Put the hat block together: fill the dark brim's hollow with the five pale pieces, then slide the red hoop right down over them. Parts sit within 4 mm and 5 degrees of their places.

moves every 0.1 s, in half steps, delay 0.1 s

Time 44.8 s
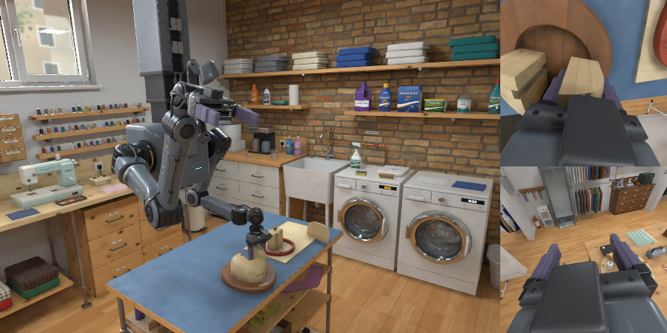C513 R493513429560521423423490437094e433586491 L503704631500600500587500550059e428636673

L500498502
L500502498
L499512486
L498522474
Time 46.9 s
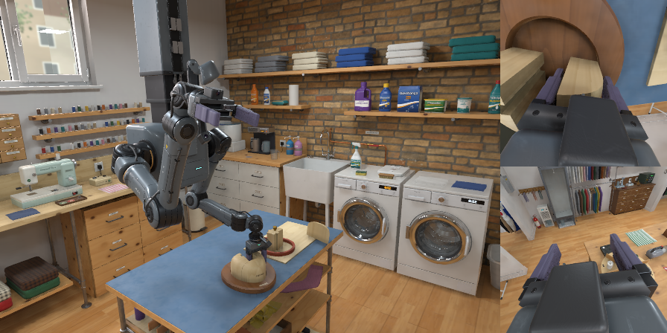C513 R493513428560521423423490437094e433586491 L503708627500600500587499549072e429637671

L506392504500504500500e566490605
L512394503500508500500e566488583
L532402504500518496500e557494548
L558414508499530492500e545504513
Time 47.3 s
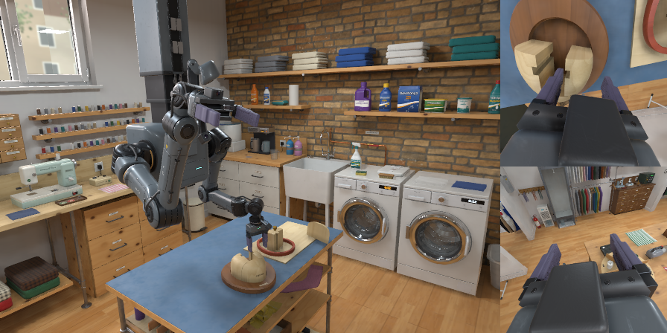C513 R493513429560521423423490437094e433586491 L507685628503600501590497543072e443635689

L583442512499544488500e530518478
L601468516501552484507
L607486520503556484500
L609494524505558484500
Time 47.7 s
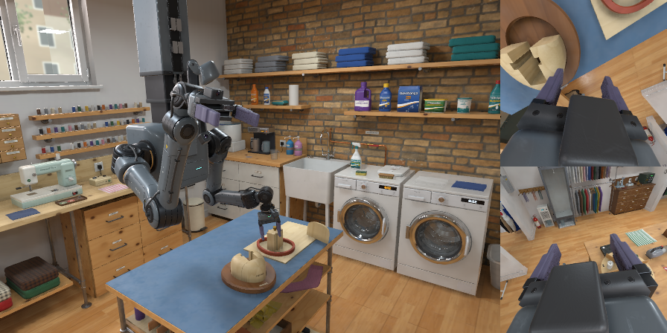C513 R493513429560521423423490437094e433586491 L527676632513599498599487506072e448640680

L606500528507560484500
L602500534511560485500
L595500541515560487500
L593498547517558491500
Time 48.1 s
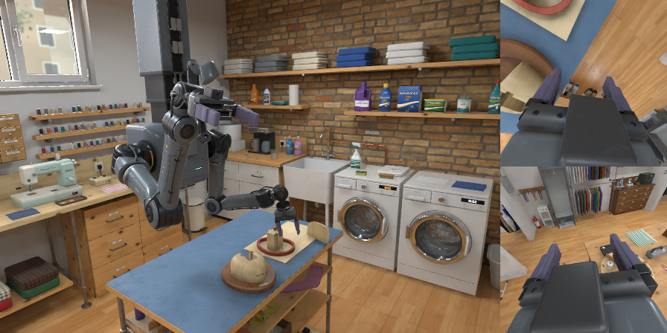C513 R493513429560521423423490437094e433586491 L550676639522598497590479461079e455644664

L588500551516558495500
L582500554518560495500
L576500560518560497500
L571498567518558499500
